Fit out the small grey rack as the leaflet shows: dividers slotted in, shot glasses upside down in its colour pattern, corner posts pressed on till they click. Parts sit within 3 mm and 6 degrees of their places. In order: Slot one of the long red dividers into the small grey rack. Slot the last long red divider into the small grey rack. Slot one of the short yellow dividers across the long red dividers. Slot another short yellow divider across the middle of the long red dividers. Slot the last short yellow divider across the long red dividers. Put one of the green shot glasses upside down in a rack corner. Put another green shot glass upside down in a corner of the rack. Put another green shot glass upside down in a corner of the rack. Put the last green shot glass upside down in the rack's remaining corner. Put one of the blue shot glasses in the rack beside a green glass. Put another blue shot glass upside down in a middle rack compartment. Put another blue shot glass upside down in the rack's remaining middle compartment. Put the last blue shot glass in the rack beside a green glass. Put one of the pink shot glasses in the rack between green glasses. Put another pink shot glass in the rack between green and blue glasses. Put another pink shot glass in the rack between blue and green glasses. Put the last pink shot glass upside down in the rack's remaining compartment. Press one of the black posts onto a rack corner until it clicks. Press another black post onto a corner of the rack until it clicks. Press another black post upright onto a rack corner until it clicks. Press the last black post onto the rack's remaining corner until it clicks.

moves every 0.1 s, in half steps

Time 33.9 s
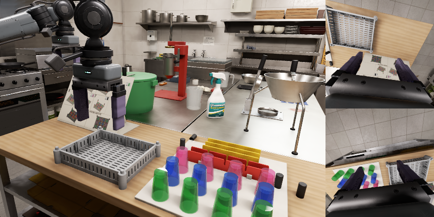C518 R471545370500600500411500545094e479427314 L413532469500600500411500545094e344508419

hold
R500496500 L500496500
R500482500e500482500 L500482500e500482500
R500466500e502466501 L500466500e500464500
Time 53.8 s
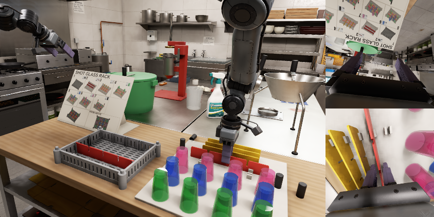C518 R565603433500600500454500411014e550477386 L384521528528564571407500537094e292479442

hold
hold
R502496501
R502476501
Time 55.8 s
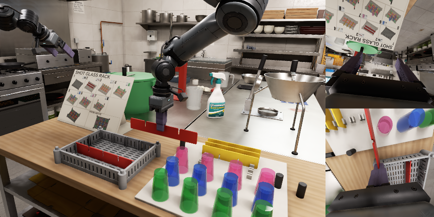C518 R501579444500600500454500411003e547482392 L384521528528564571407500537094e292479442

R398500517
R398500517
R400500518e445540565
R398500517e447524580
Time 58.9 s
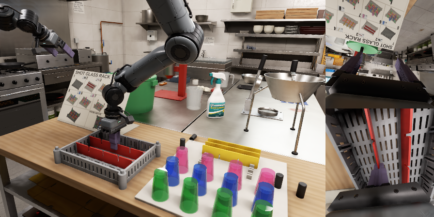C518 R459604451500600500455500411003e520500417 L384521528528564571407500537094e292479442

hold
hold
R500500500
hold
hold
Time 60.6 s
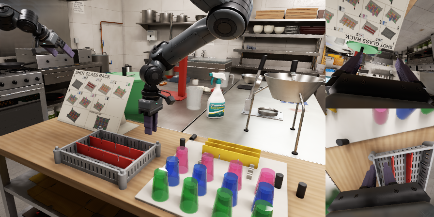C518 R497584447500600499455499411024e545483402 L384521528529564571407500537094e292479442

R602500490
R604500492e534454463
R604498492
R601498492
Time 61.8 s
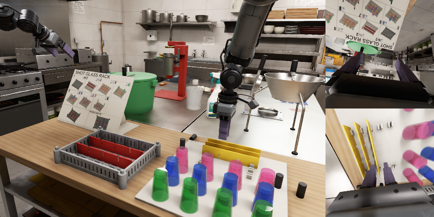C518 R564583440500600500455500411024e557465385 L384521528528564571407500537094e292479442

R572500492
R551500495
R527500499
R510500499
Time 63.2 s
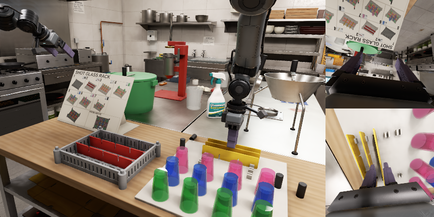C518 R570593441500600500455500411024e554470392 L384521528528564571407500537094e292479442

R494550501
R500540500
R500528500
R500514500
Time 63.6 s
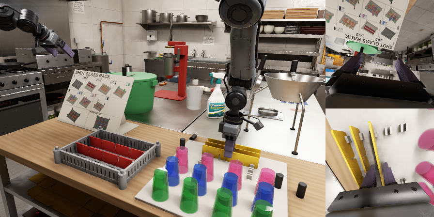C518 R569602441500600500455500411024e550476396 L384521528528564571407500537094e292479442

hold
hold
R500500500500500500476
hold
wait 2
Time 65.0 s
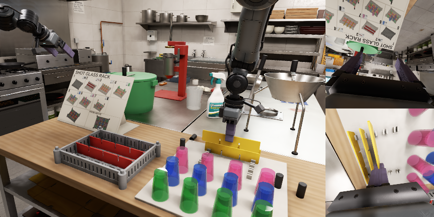C518 R567585441500600501456501410003e556466388 L384521528529564571407500537094e292479442

R451448494499482502500
R440472496500472500500
R440488496500466500500
R431498495499462502500
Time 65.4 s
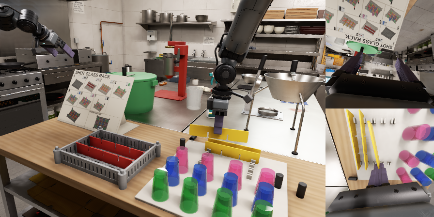C518 R554579440500600500477500403003e558462383 L384521528528564571407500537094e292479442

R423500493499462502500
R416502493500462500500
R418500494500462500500e499504509
R417500496500462500500e497508515
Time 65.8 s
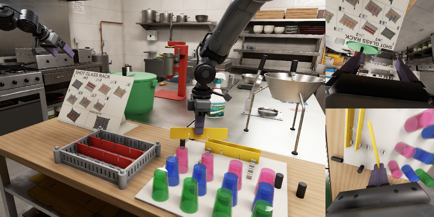C518 R536579439500600500506500400003e557463384 L384521528528564571407500537094e292479442

R418500497500462500500e495514516
R416500493499462502500e493518517
R419500492499464502500e491520521
R418500494500464500500e489522524
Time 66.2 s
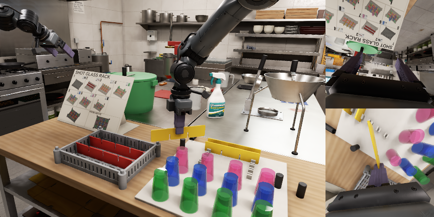C518 R518579438500600500534500406003e556467388 L384521528528564571407500537094e292479442

R418500494500462500500
R418500494500462500500
R418500494500462500500
R418500494500462500500
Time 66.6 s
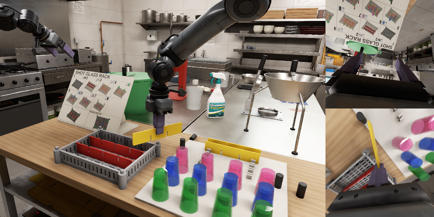C518 R500579437500600500560500420003e552473394 L384521528528564571407500537094e292479442

R417500496500462500500
R418500494500462500500
R421500493500462500500
R431502495500462500500
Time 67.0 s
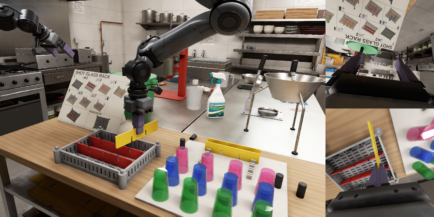C518 R482579435500600500581500441003e546480404 L384521528528564571407500537094e292479442

R443506496500464500500e471522543
R450520496500476500500
R454536496500486500500
R469540496
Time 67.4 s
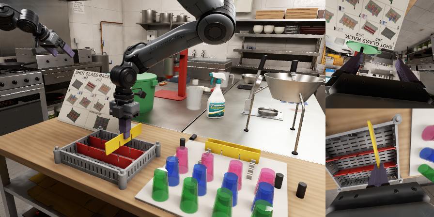C518 R471585435500600500589500455003e539486411 L384521528528564571407500537094e292479442

R488534500500498500500
R500518500
R500506500
hold
hold
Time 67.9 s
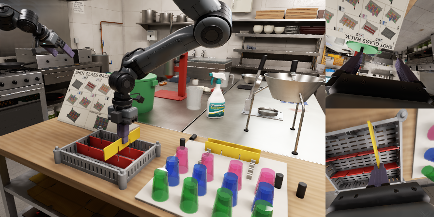C518 R471588435500600500589500455003e537489411 L384521528528564571407500537094e292479442

hold
R500510500
R499520502
R497522501
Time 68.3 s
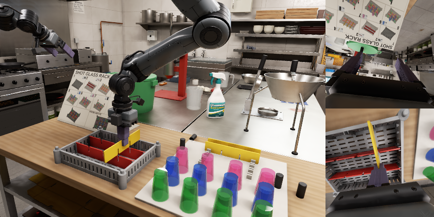C518 R471591435500600500589500455003e536489411 L384521528528564571407500537094e292479442

R500522500
R502528501
R500532500
R500534500
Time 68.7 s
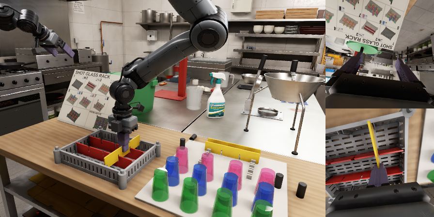C518 R471598435500600500589500455003e535491411 L384521528528564571407500537094e292479442

R500536500
R500532500
R500524500
R500512500
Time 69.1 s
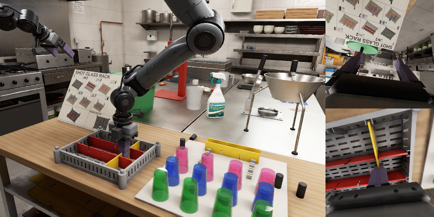C518 R471603435500600500589500455003e532493411 L384521528528564571407500537094e292479442

hold
hold
R499504497500500500517
hold
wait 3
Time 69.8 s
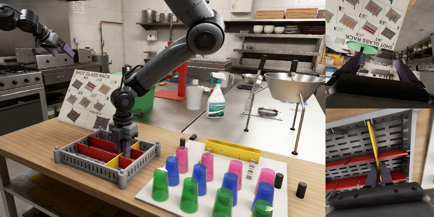C518 R471604435500600500589500455019e532493411 L384521528528564571407500537094e292479442

hold
hold
hold
R500486500
R499464502
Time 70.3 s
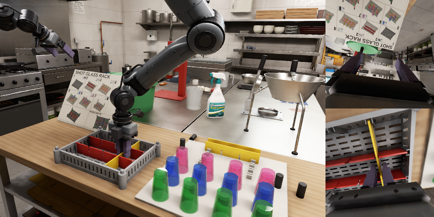C518 R470602435500600500589500455020e533493411 L384521528528564571407500537094e292479442

R506438502
R515414503
R528420504500508500504
R542448506500518500500
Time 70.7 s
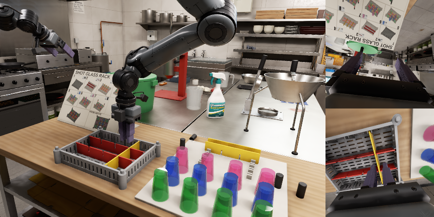C518 R475586436500600501587501451020e539487409 L384521528528564571407500537094e292479442

R556476506500528500500
R571492508500534500500
R584498510498536499500e535464465
R589500511500538500500e535460465
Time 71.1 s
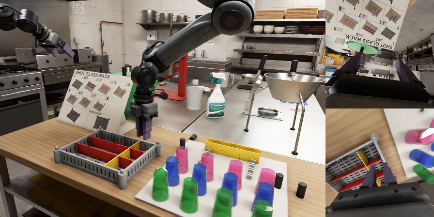C518 R491584437500600500572500431024e547480402 L384521528528564571407500537094e292479442

R590500512500538500500
R590500509500538500500
R589500511500538500500
R589500511500536500500
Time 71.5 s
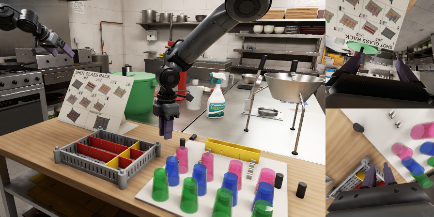C518 R511584439500600500549500413024e553473394 L384521528528564571407500537094e292479442

R589500511500536500500
R589500511500538500500
R589500511500538500500
R589500511500538500500
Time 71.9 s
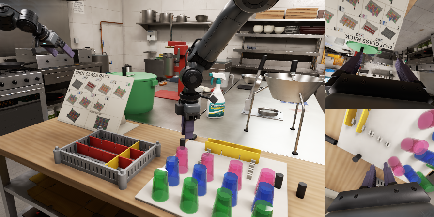C518 R530584442500600500523500403024e555468389 L384521528528564571407500537094e292479442

R589500511500538500500
R589500511500536500500
R589500511500536500500
R589500511501538498500
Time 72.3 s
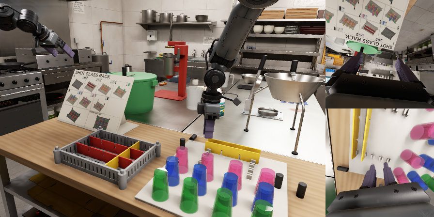C518 R550584444499600500494500400024e556466388 L384521528528564571407500537094e292479442

R589500511501538498500
R589498511500536500500
R586498511500536500500
R579500511500534500500
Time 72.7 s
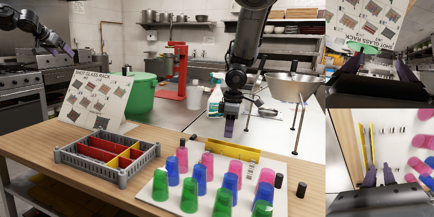C518 R569584446499600500467500406024e556466390 L384521528528564571407500537094e292479442

R564500508498526499500e496502528
R546500506499518497500
R527500503501512498500
R510500499
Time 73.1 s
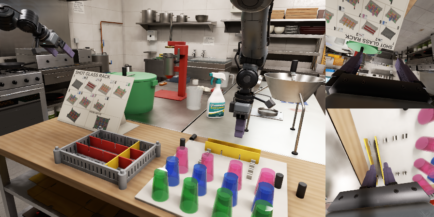C518 R578584447500600500455500411024e555467394 L384521528528564571407500537094e292479442

L500500500
hold
hold
hold
R492518504
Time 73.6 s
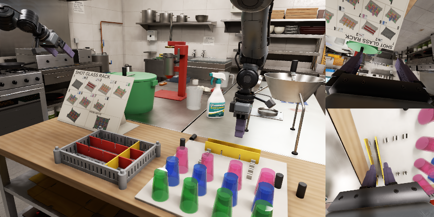C518 R578584447500600500455500411024e555467394 L384521528528564571407500537094e292479442

R483534508
R476548511
R478554512
R486554507
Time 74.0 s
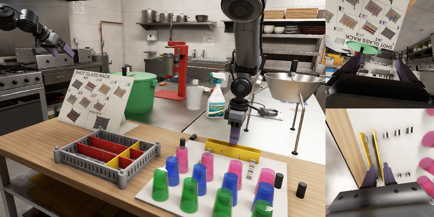C518 R574593449500600500455500411024e551473399 L384521528528564571407500537094e292479442

R493550503
R500540500
R500528500
R501514498
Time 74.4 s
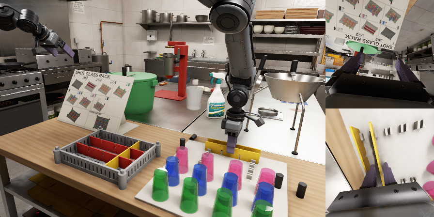C518 R573602449500600500455500411024e547479404 L384521528528564571407500537094e292479442

R500504500
hold
R499500502500500500476
R500500500
